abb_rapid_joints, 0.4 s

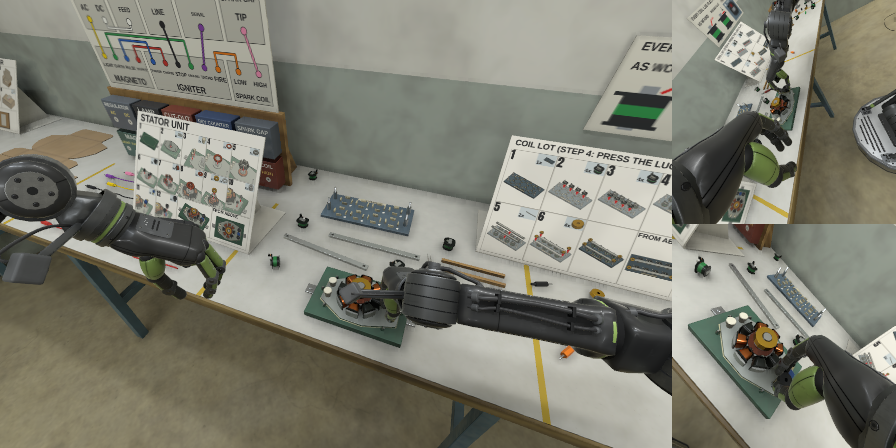R joints 66 34 -85 119 31 -84 83, 449 -60 865, 2 3 -100, 100 6 2, 13, tips 16 34 123, 23 56 124, 9 67 126, -10 43 56, -22 42 51. L joints 124 81 -118 123 116 -60 -33, 360 255 1005, -1 1 -100, -36 93 1, 24, tips 15 -27 124, 24 -66 125, 6 -66 126, -10 -41 66, -21 -39 60. Torso joints 405. Base. Head 6 41. Camera 106 13 1382, 75 7 -66, 10 -100 0
T_ROB_R: MoveAbsJ [66.5,33.9,-85.2,119.1,31.4,-84.5,82.5], vmax, fine, tool0;
T_ROB_R: g_MoveTo 13.2;
T_ROB_R: Set_thumb [16.2,33.5,122.9];
T_ROB_R: Set_index [22.6,56.2,124.2];
T_ROB_R: Set_middle [9.5,67.3,126.4];
T_ROB_R: Set_ring [-9.8,42.7,55.7];
T_ROB_R: Set_little [-22.0,41.7,50.9];
T_ROB_L: MoveAbsJ [123.7,80.6,-118.5,122.8,116.0,-59.8,-32.9], vmax, fine, tool0;
T_ROB_L: g_MoveTo 23.6;
T_ROB_L: Set_thumb [14.9,-27.4,124.3];
T_ROB_L: Set_index [23.9,-66.4,125.1];
T_ROB_L: Set_middle [6.0,-65.7,125.6];
T_ROB_L: Set_ring [-10.0,-40.6,66.1];
T_ROB_L: Set_little [-21.2,-39.0,59.7];
Set_torso [405.1];
Set_base [0.0,0.0,0.0];
Set_head [5.6,41.2];

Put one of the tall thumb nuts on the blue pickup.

T_ROB_R: MoveAbsJ [67.8,36.1,-85.9,120.0,33.2,-82.1,79.1], vmax, fine, tool0;
T_ROB_R: g_MoveTo 27.4;
T_ROB_R: Set_thumb [14.6,24.5,124.4];
T_ROB_R: Set_index [23.6,69.0,125.2];
T_ROB_R: Set_middle [7.6,68.7,125.2];
T_ROB_R: Set_ring [-9.8,40.9,63.1];
T_ROB_R: Set_little [-21.2,39.3,56.3];
T_ROB_L: MoveAbsJ [123.9,80.3,-118.4,123.2,115.8,-59.7,-32.1], vmax, fine, tool0;
T_ROB_L: g_MoveTo 23.8;
T_ROB_L: Set_thumb [14.7,-26.9,124.3];
T_ROB_L: Set_ring [-10.0,-40.7,65.2];
T_ROB_L: Set_little [-20.9,-38.9,59.7];
Set_base [0.0,0.0,-0.1];
Set_head [5.8,41.2];
